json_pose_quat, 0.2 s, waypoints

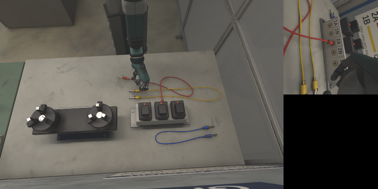R 464 -96 77, 12 -42 -90, 95 32 -3, 15, tips 17 26 106, 17 68 108, 6 43 74. Base. Camera 829 -185 844, -38 11 -92, 31 95 -1
{"arm": {"position": [0.464, -0.096, 0.077], "rotation": [0.173, 0.565, 0.794, -0.140], "gripper": 0.015, "thumb": [0.017, 0.026, 0.106], "index": [0.017, 0.068, 0.108], "middle": [0.006, 0.043, 0.074]}, "base": [0.000, 0.000, 0.000]}

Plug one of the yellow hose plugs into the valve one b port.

{"arm": {"position": [0.460, -0.104, 0.064], "rotation": [0.174, 0.585, 0.781, -0.131], "middle": [0.006, 0.043, 0.073]}}
